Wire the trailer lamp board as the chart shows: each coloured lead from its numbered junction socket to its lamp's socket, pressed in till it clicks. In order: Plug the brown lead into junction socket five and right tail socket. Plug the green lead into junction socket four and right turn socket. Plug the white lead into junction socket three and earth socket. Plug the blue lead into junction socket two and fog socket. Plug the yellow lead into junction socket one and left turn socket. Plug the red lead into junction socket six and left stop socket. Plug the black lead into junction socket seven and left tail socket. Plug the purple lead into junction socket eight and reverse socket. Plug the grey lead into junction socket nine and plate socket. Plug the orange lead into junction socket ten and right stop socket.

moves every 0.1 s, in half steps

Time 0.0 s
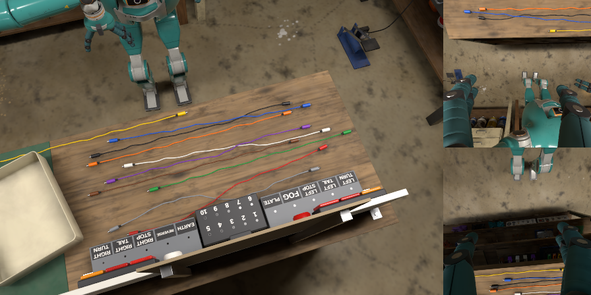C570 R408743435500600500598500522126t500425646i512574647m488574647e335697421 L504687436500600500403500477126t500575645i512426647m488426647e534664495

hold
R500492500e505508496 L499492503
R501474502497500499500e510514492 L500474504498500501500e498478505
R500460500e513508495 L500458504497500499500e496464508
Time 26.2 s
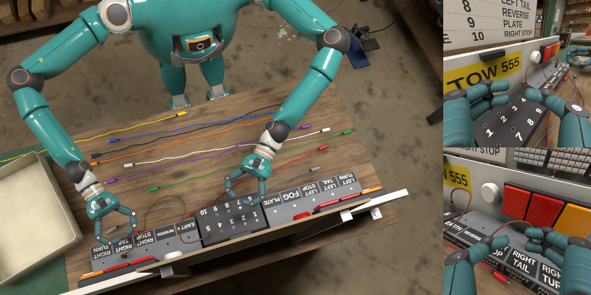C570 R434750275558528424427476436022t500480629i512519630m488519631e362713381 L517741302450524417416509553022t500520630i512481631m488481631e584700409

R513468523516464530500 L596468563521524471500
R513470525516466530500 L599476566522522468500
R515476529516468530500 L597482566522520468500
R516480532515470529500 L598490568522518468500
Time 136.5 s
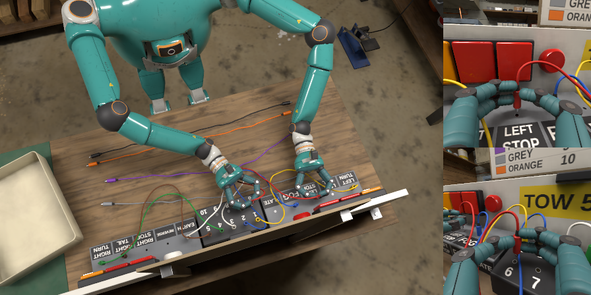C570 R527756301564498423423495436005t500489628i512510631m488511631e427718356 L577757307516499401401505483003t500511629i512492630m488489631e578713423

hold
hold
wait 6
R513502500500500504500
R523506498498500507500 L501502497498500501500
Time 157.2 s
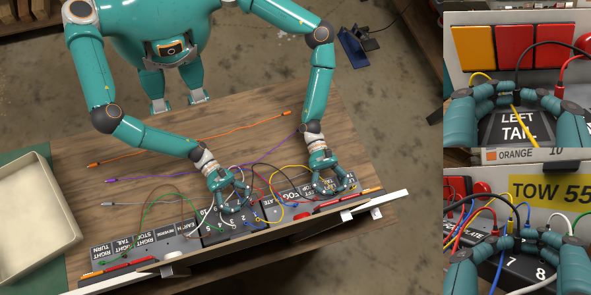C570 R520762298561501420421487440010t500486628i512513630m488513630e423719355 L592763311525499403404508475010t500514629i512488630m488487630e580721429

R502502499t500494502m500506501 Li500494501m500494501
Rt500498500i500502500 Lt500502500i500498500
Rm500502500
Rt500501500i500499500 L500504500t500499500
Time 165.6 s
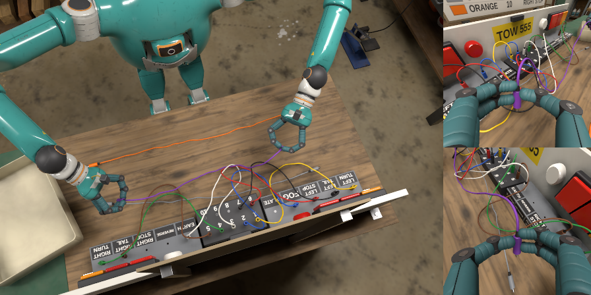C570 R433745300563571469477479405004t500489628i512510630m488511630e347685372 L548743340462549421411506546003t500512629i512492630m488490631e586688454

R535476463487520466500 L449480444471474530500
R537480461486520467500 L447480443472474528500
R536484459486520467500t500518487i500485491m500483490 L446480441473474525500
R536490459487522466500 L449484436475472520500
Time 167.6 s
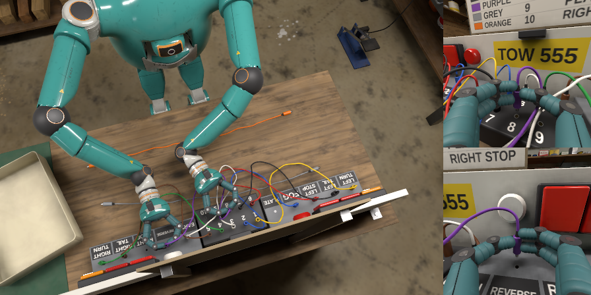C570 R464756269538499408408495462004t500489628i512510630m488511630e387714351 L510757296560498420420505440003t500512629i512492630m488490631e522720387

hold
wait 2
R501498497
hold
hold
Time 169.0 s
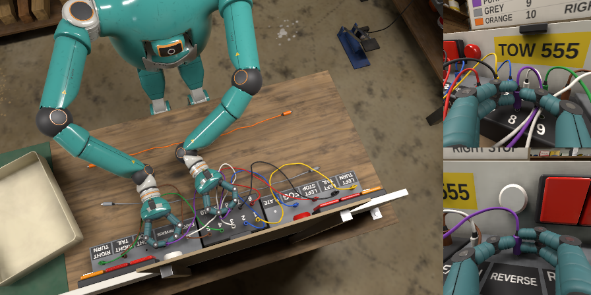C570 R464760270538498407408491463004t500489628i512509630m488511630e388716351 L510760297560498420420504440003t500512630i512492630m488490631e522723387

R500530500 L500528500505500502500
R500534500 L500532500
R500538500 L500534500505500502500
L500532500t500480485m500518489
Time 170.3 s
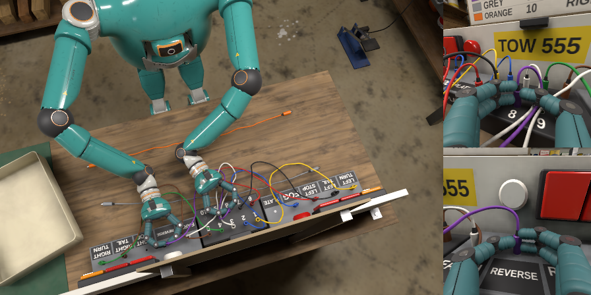C570 R464761270537499407408491463004t500489628i512510630m488511630e388717351 L510762297560500420420504440003t500512630i512492630m488490631e522724387

R502496499 L499496498
hold
L500496500
R502496499500500500500
hold
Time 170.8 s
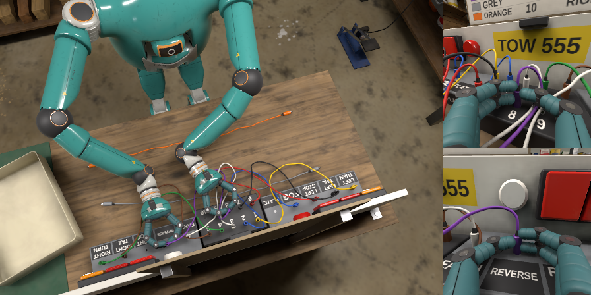C570 R464761270538500407408491463004t500489628i512509630m488511630e387717351 L510762297560501420420504440003t500512630i512492630m488490631e522723387

hold
R502498499t500516488i500487492m500485491 L500498500t500482486i500515490m500516489
R502500499t500508495i500495497m500493496 L500500500t500491493i500505495m500507494
Rt500497500i500504500m500503499 Lt500502498i500495499m500497498
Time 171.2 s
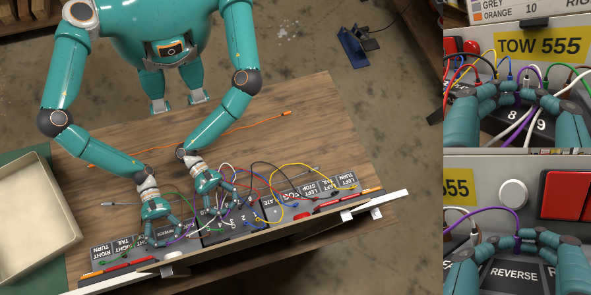C570 R464761270538500407408491463004t500489628i512510630m488511630e387717351 L510762297560500420420504440004t500512630i512492630m488490631e522723387

Rt500492502i500508501m500506500 L500502500t500506499i500491500m500493499
Rt500492502i500508501m500506500 Lt500507501i500490501m500493500
Rt500493501 Lt500507501i500494501
Rt500498500i500502500m500502500 Lt500505501
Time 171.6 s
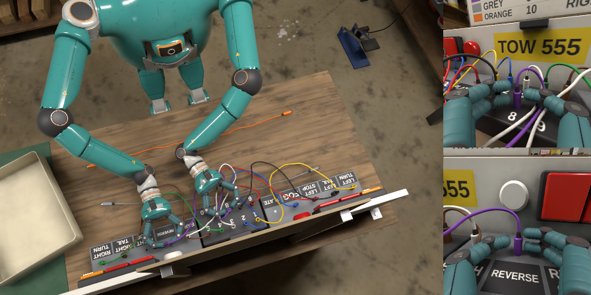C570 R464761270538499407408491463019t500481630i512517630m488517630e388717351 L510761297560500420420504440018t500518629i512483630m488483630e522723387

Rm500500501 Lm500499500
R498504501t500501500m500499500 L498504501m500501500
R498504501t500501500 L498506501m500501500
Lt500500501
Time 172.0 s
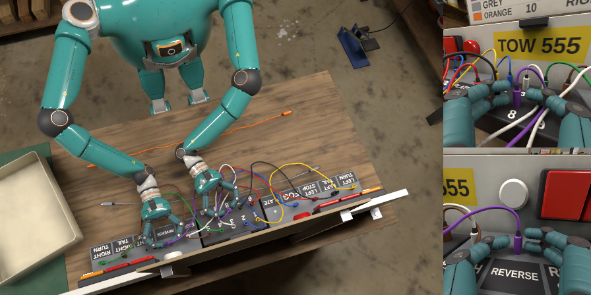C570 R464762270538500407408491463019t500481630i512518630m488517631e388717351 L510762297560500420420504440021t500521629i512483630m488483630e521723387

hold
R500502500 Lt500499500
Lt500498500
R496502508t500498500i500501500m500502500 L495500508t500501500i500498500m500498500
R489502523e489490500 L484500521t500501500
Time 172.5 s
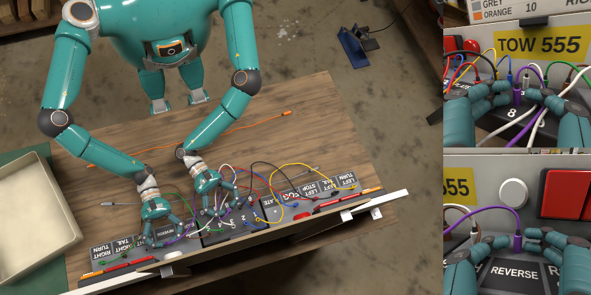C570 R464762271538500407408491463019t500481630i512518630m488517631e387717351 L509762298560500420420504440020t500520630i512482630m488483631e522723387

R485500533501496502500 L481494528500504500500
R481490535503490501500 L485482529501512502500
R478480527506480504500 L501464519503526503500
R478470515508468510500 L523448504504544505500
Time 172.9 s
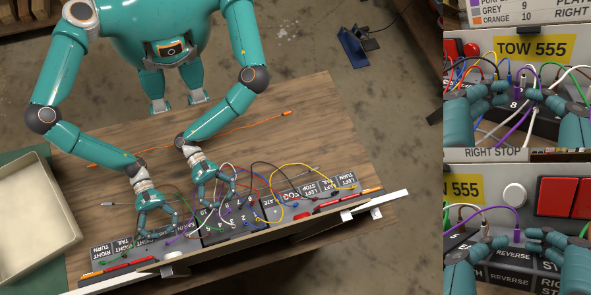C570 R460760278545502411411491455022t500480630i512519630m488519631e379712352 L506758303552502415415504448023t500521630i512481630m488481631e529718388

R477466506512462515500 L540440500503554508500t500499499
R474468505514460520500 L549440505503556508500
R475470507515464524500 L552448513505552507500t500508500i500492500m500492500
R475468507517470528500 L558454519505548507500t500514503i500484505m500483505
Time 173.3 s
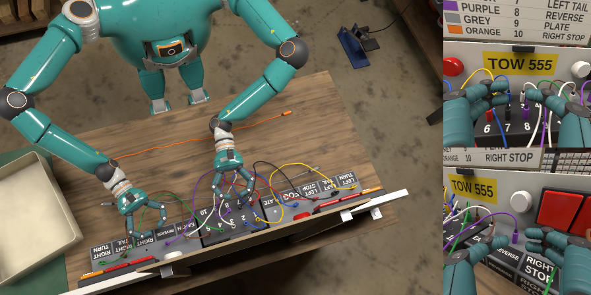C570 R455753280566518427428485432022t500480630i512519630m488519631e366700357 L515746304515507401401500485025t500522629i512479631m488480631e555701400

R477468508515474529500 L561462522508544504500t500517509i500481513m500481513
R477468508513476529500 L567470524510538498500t500516513i500486512m500486512
R478472510513480529500 L567476524512534493500
R476474511513482529500 L567484526517530489500i500496504m500496504
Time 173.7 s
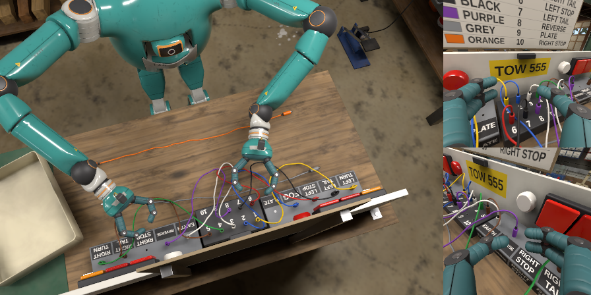C570 R451748282571537440444479420022t500480630i512519630m488519631e359691362 L526740309490512401401499510063t500540640i512460643m488461643e573693419

R477476513510482528500 L570492527520526484500t500501502i500497502m500497502
R477480513510482528500 L568496528523526481500
R475486513510482528500 L566498529526524478500t500501500
R473490514510484528500 L566498529526522473500
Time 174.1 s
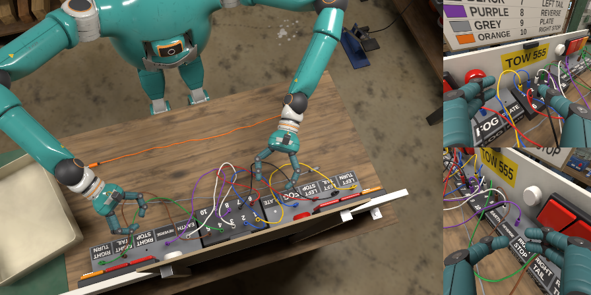C570 R445743285568558455462475411022t500480630i512519630m488519631e357686364 L542739316472533410406509532069t500543644i512457645m488457645e580689433

R474494516513486529500 L562498530526522471500
R472496517513486529500 L562500530528524472500
R470500517511486530500 L561500533530524472500
R466506519514486531500 L561500537531524469500
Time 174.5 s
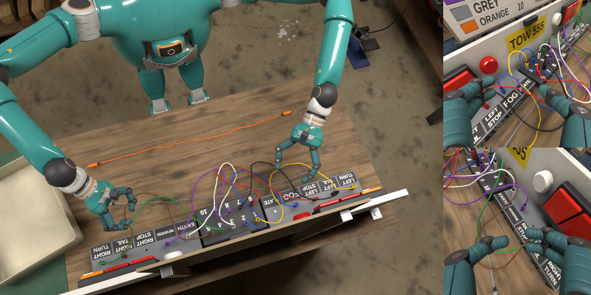C570 R440743289559573466475477406022t500480630i512519630m488519631e359682365 L554739322467553422415519548070t500544644i512457645m488457645e581685439

R465512520514486531500 L560502540534526470500
R461518521514486533500 L560508542538528471500
R460524523515486535500 L558516540540528470500
R458530524516488537500 L557524539543526467500
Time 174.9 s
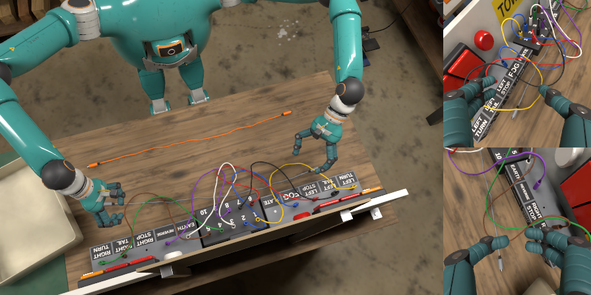C570 R430747294540590481492483402022t500480630i512519630m488519631e362680364 L569741333469580449433520571070t500544644i512457645m488457645e579683436

R455540527516490537500 L556532537545522466500
R454546526516492537500 L552538532545520466500
R456556525515492535500 L548546527548520467500
R458562524513492534500 L546552521546518468500
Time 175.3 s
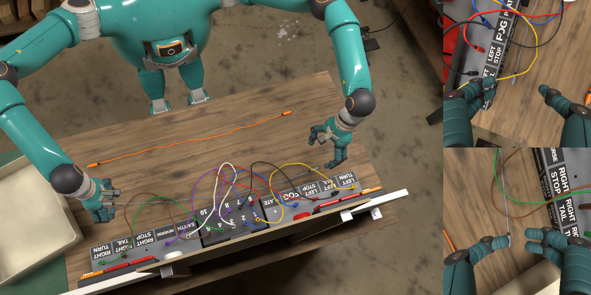C570 R420757300515599494502493400022t500480630i512519630m488519631e367680361 L582749341485597483449508586070t500544644i512457645m488457645e572683423

R465562520510494528500e527508486 L535558515538514475500
R479556512507496519500 L522562509526512484500
R491544505503498509500 L512560504516508492500
R496528501 L505550502e489522481
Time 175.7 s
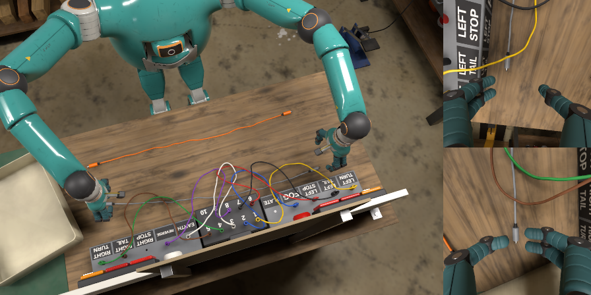C570 R414769303500600499506499400022t500480630i512519630m488519631e372683359 L588761344497600504457495590070t500544644i512457645m488457645e566692411

R498514501 L500534500
L497514499499500498500
hold
L500500500
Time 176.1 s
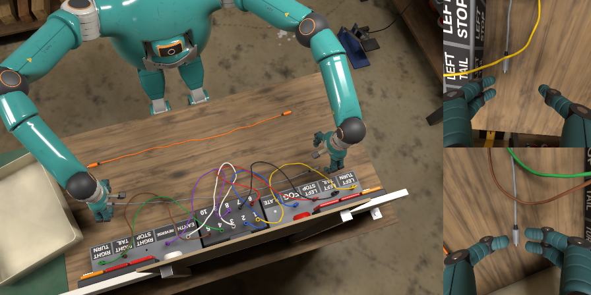C570 R414771303500600499506499400022t500480630i512519630m488519631e372684358 L588766344498600505457495590070t500544644i512457645m488457645e565693410

R500500500
hold
hold
R500498500 L500496500
hold
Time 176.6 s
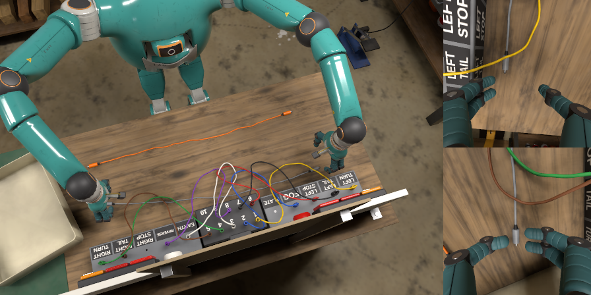C570 R414771303500600499506499400022t500480630i512519630m488519631e372683358 L588765344498600505457495590070t500544644i512457645m488457645e565693410

hold
hold
L499512496
L496524495501500502500
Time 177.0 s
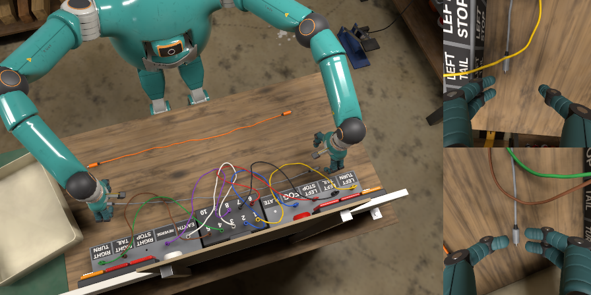C570 R414770303500600499506499400022t500480630i512519630m488519631e372683358 L588767343498600505457495590070t500544644i512457645m488457645e565693410

L492528495
L486526492
L476522492
L469514490
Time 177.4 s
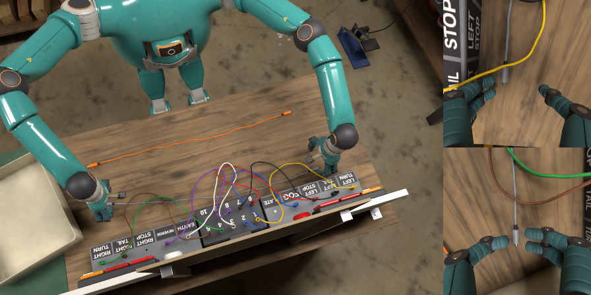C570 R414771303500600499506499400022t500480630i512519630m488519631e372683358 L585772342497600505457494590070t500544644i512457645m488457645e564696408

L469506490
L472504493t500499499i500501499m500501499
L480502503t500495500i500503500m500503500
L487502511t500498497i500503496m500503496
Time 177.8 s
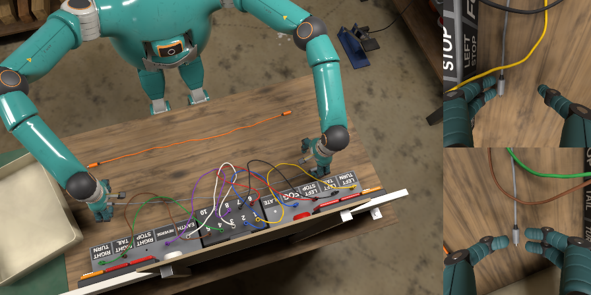C570 R414771303500600499506499400022t500480630i512519630m488519631e372683358 L579773341498600505457494590067t500543644i512458645m488458645e564694408

L492500524t500495498i500503500m500503500
L489500534t500488498i500509499m500509499e528482535
L486498542t500478494i500516497m500516497e534482545
L483500545500500500500t500483496i500514497m500513497e528476541
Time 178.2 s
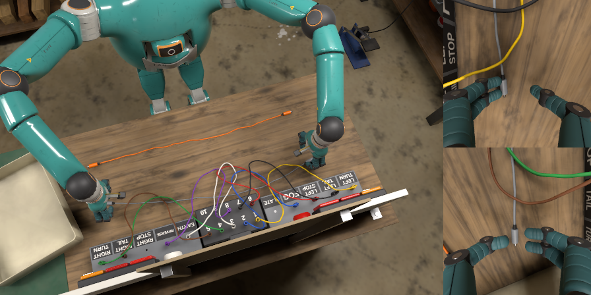C570 R414771303500600499506499400022t500480630i512519630m488519631e372684358 L576773348498600505457494590044t500529641i512468643m488468643e569691415

L485498540t500492497i500507497e519474534
L488500532t500501500i500501499m500501499e517488528
L495492515t500502500e507490512
L502488499e498496501
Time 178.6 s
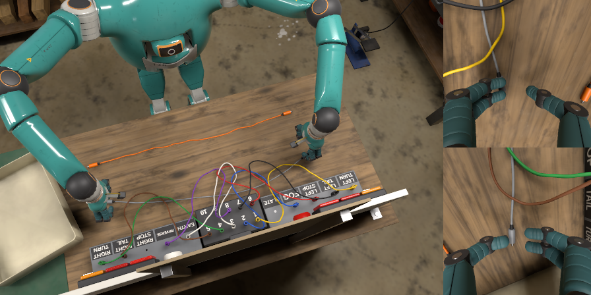C570 R414771303500600499506499400022t500480630i512519630m488519631e372683358 L574772354498600505457495590031t500523638i512475640m488475640e572687421

L503480490t500518501i500489496m500489496
L501482491497498499500t500512496i500498490m500497490
L501492487t500504491m500501491
L502502482497498499500t500496492i500506495m500506495
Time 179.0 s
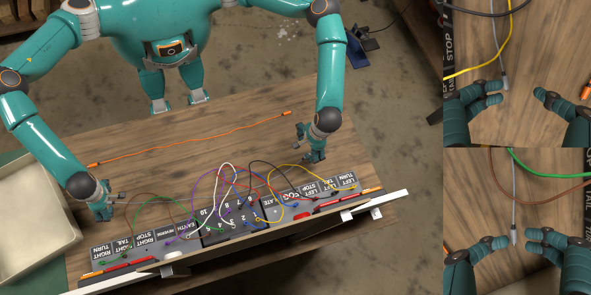C570 R414770303500600499506499400022t500480630i512519630m488519631e372683358 L574769352498600503456496590044t500533634i512472632m488472632e572686421

L502508482497498497500t500496495i500507498m500507498
L502506482495498498500t500497498
L501506485496498500500t500495500i500505500m500505500
L500506489497498499500t500492500i500504500m500504500
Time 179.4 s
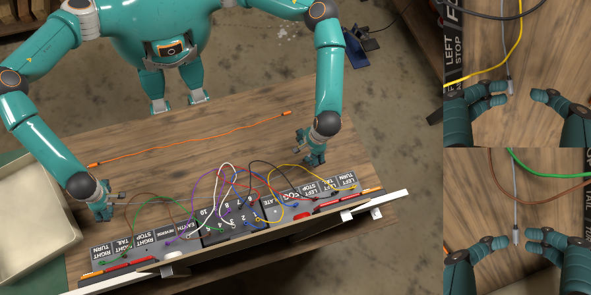C570 R414771303500600499506499400022t500480630i512519630m488519631e372683358 L575771348499600501455499589030t500526629i512479630m488479631e571687418

L500504494t500495500
Lt500496500
Lt500501500
Lt500494496i500506497m500507497
R500502500 L500502500500498500500t500498500i500500501m500501500
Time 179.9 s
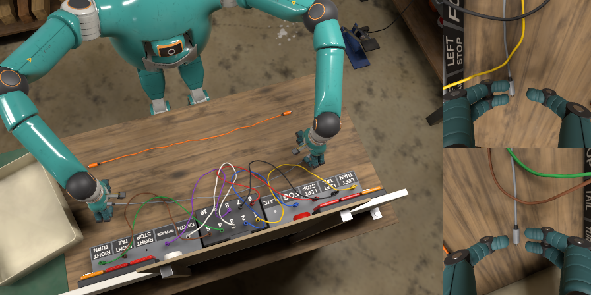C570 R414771303500600499506499400022t500480630i512519630m488519631e372683358 L575771348500600500455500589022t500521629i512482630m488482630e570688418

R499510498500502500500 L502506495500492500500t500496499i500503499m500503499
R499518498502504499500t500501500 L503514490500484500500t500498502i500500501m500499501
R497520497503504501500t500504498i500498499m500498499 L504518488498480501500t500499500i500501500m500501500
R499520496501504502500t500503500i500498500m500497500 L504518488498480501500t500499501i500500501m500499501
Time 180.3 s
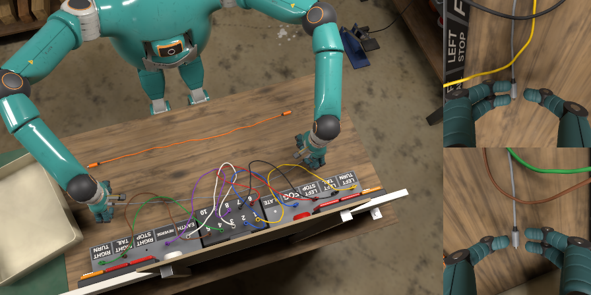C570 R414774303500600500503500400021t500481629i512518630m488519630e372685358 L575773346500600500446500584017t500518629i512484630m488484630e570690416

R499524498t500503499i500498499m500497499 L502520493
R500524500500502500500t500506497i500495498m500495498 L501522497
R498518501t500498500i500501500m500500501 L502518499
R500512500t500500501i500499500m500499500 L500512500t500496500i500504500m500504500
